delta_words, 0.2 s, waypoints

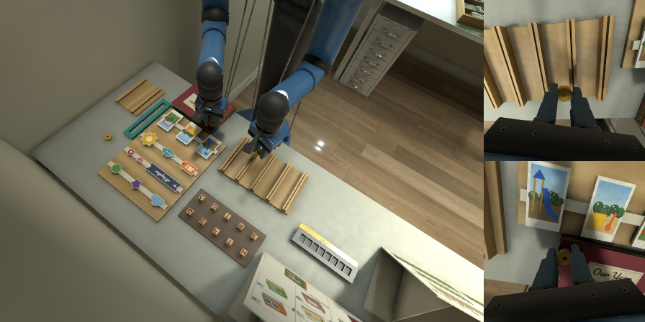R -49 740 530, 0 100 0, -97 0 24, 24. L 116 703 400, 0 100 0, -66 0 75, 24. Base. Camera 788, 7 89 46, 100 -8 0

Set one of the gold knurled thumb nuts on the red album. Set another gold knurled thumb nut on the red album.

R down 4 ccw 1 close 24 L up 1 close 24 B500500500
